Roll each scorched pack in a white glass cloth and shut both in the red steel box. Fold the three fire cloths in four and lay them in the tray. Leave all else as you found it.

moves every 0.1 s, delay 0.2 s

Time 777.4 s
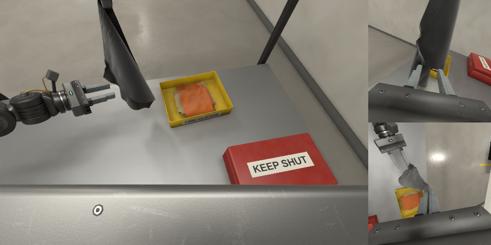C561 R455550354478588542466453581002e528493304 L438613342581527552554500416038e346556269 E500561

hold
hold
hold
hold
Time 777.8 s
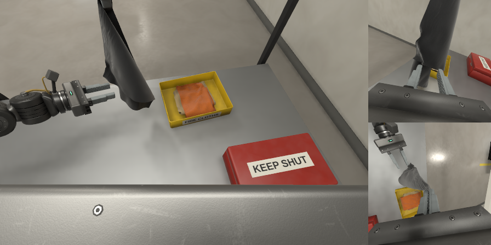C561 R455550354478588542466453581002e528493304 L438613342581527552554500416038e346556269 E500561

hold
hold
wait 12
L498499499499500501500
L495498497498500502500
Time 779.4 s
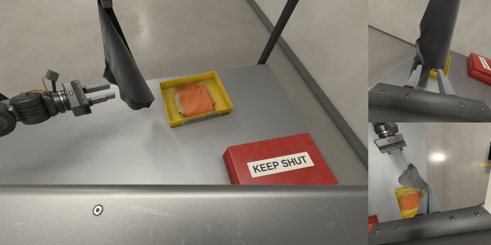C561 R455550354478588542466453581002e528493304 L438613342581527552554500416038e346556269 E500561

L490495496498501504500
L487494495497501505500
L488491496496501506500
L491490497496501507500
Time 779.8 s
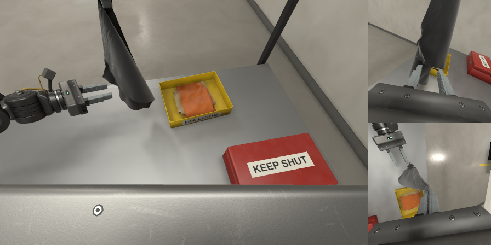C561 R455550354478588542466453581002e528493304 L434611341580532551553500416038e344553265 E500561

L494488500496501507500
L496487504496501506500
L497485508496501506500
L496485510496501506500
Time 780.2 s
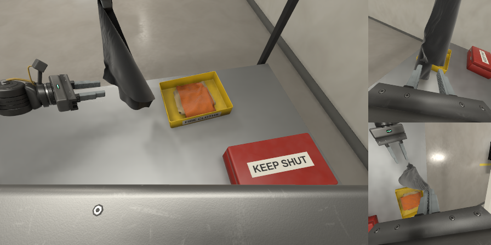C561 R455550354478588542466453581002e528493304 L431607341577542548552500415038e343550262 E500561

L496483512496501506500
L496483513496501506500
L498486511
L499491508498500503500
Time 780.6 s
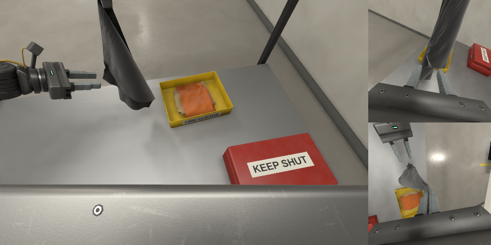C561 R455550354478588542466453581002e528493304 L429600345574550544551500414038e344546264 E500561

L499495504
hold
hold
hold
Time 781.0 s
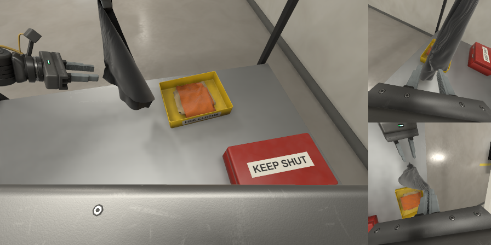C561 R455550354478588542466453581002e528493304 L429598347573553543551500414038e344544266 E500561

hold
L502502500500500500503
L504503501
L506506502
L508508504
L509509504
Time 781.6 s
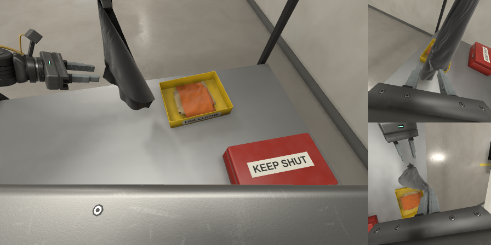C561 R455550354478588542466453581002e528493304 L430599348573553543551500414041e345544267 E500561

L509509504
L509507504
L509507504
L509507505
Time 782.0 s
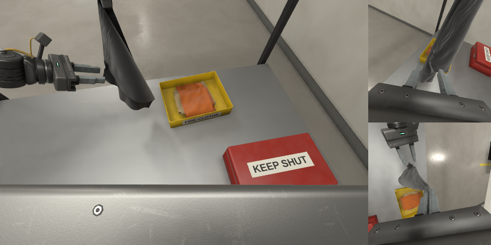C561 R455550354478588542466453581002e528493304 L433602349573553543551500414041e346545272 E500561

L508506505
L506504504
L504502502
hold
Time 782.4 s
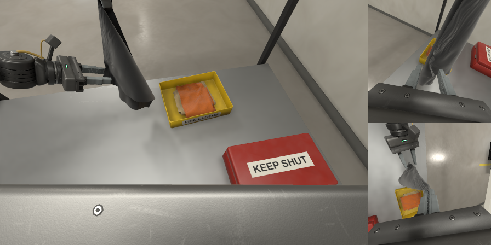C561 R455550354478588542466453581002e528493304 L436605351573553543551500414041e348546275 E500561

L501500500
hold
hold
L500500500500500500486
hold
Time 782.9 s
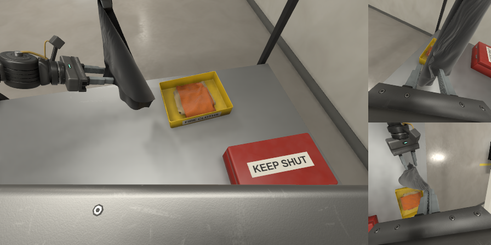C561 R455550354478588542466453581002e528493304 L437605352573553543551500414041e348546276 E500561

hold
hold
L500499500500500500486
hold
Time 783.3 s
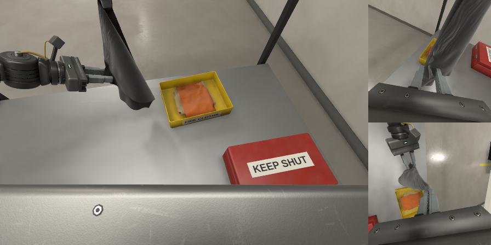C561 R455550354478588542466453581002e528493304 L437605352573553543551500414027e348546276 E500561

hold
hold
L501500500500500500493
L501500500500500500493
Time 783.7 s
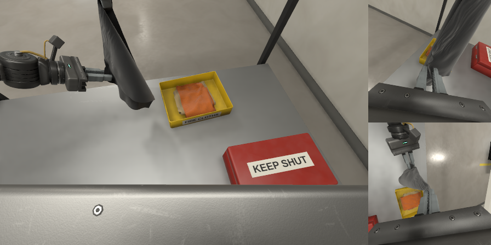C561 R455550354478588542466453581002e528493304 L437605352573553543551500414013e348546276 E500561

L501500500500500500495
L500500500
hold
hold
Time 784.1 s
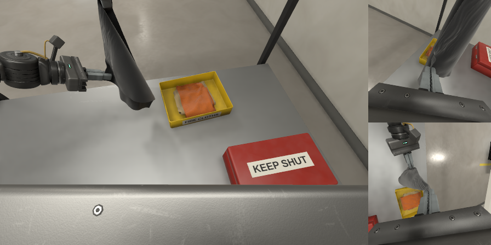C561 R455550354478588542466453581002e528493304 L437605352573553543551500414002e348546276 E500561

hold
hold
hold
hold
hold
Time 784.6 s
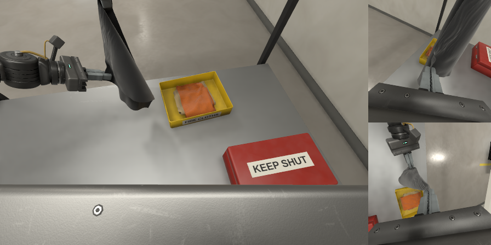C561 R455550354478588542466453581002e528493304 L437605352573553543551500414002e348546276 E500561

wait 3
R501501500 L496499498500500502500
R502504501 L490499496500500505500
R503507501499499500500e504500502 L481497492499499509500
R504510502498499500500e506500503 L475495489499499512500
R505512502497498500500e507502505 L472492487498499514500
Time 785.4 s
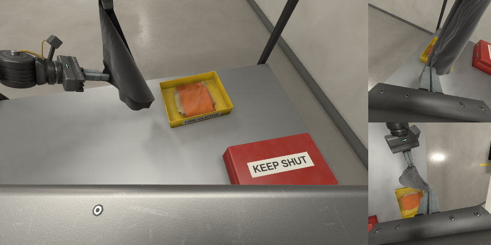C561 R456551354478588541466453582002e528493304 L434605351571556543551502414002e348545275 E500561

R505514502497498501500 L472490487498499515500
R505514502497498501500 L475489488498499515500
R506514503497499501500 L477487488498499515500
R506514503497499500500 L479484487498499516500
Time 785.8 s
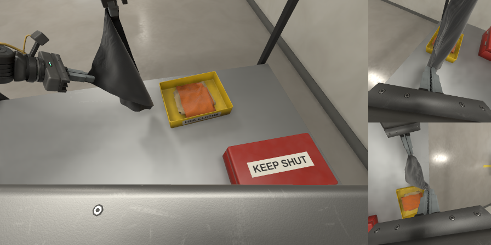C561 R458557355477590537464457583002e532495307 L422601345557570543552511415002e345540267 E500561

R505514502497498500500 L480480486498499516500
R505514502497498501500 L482478486497499516500
R506513502497498501500 L485476487497499516500e506475506
R506514503497498501500 L491475488498499516500e510469510
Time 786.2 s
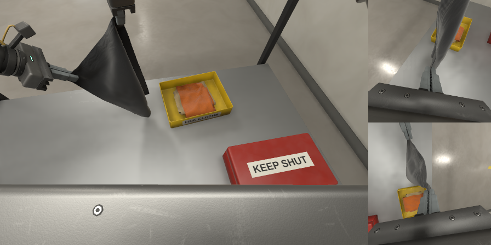C561 R460563356475591533462460583002e534498311 L414594340541581542550519415002e345535265 E500561

R506514503497498500500 L495475490498499516500e512468514
R506514503 L497475491498499516500
R505514502498498501500 L498475491498499516500
R505514502497498501500 L498475491498499516500e521459515
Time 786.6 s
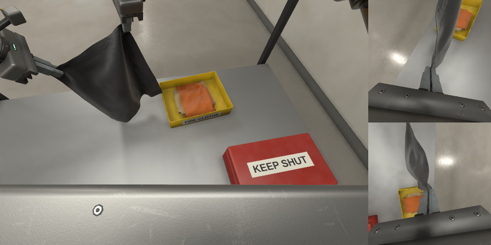C561 R461568357474592529461463584002e536501313 L411586336524588540547526416002e347527268 E500561

R505513502 L498476491498499515500e522456510
R504509502498499500500 L499480494498499511500e519463506
R503506501 L500486495499499507500e515474503
hold
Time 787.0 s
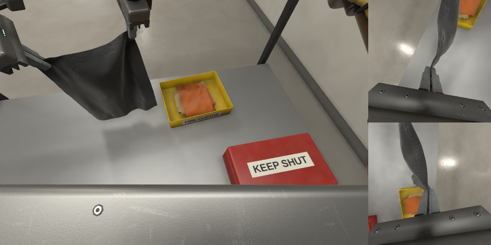C561 R463573358473593525459465584002e539505316 L410576333504592538542533415002e356509274 E500561

L499498499500500502500
L499500500
L500500500500500500500
hold
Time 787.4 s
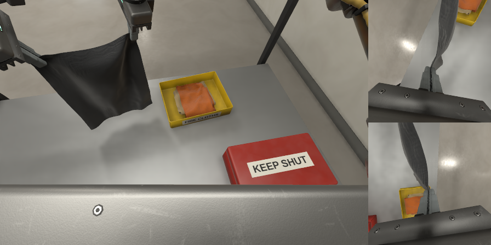C561 R464574358473593525459466584002e540506317 L410574332500593538541534415002e359505274 E500561

hold
hold
hold
R501500500 L501500501
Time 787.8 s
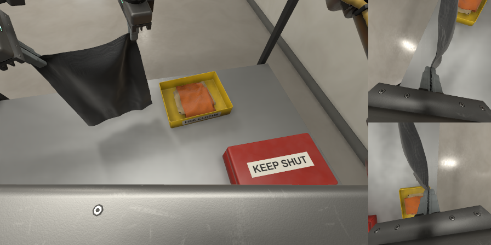C561 R464574358473593525459465584002e539505317 L410574332501593538541534416002e358505274 E500561

R502500501 L502500502 B499500502
R502500502 L502500503500501500500 B499500504
R502500502 L502499503 B498500506
R503499502500501500500 L502499503 B498500507
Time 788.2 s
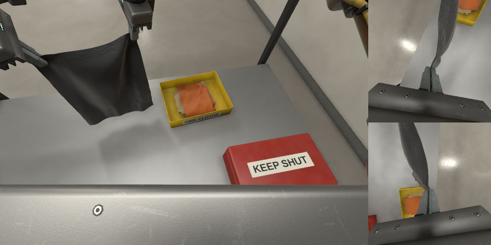C561 R464574359473593525459466584002e540506317 L410574333501593538541534415002e359505275 E500561

R505500503 L503500505500501500500 B498500508
R507500505500502500500 L505500507 B497500509
R509500506 L508500509500502500500 B496500510
R510499507500502500500 L509499510 B496500512
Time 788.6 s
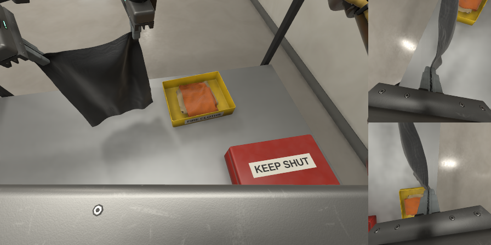C561 R466574360473593525460465585002e541506317 L411574335502593538540534415002e360505277 E500561

R511499506500502500500 L510499510501502500500 B496500513
R512500507500503500500 L510499512501503500500 B496500514
R514500508500503500500 L511500514500503500500 B495500515
R516500510500503500500 L513500515500503500500 B495500517
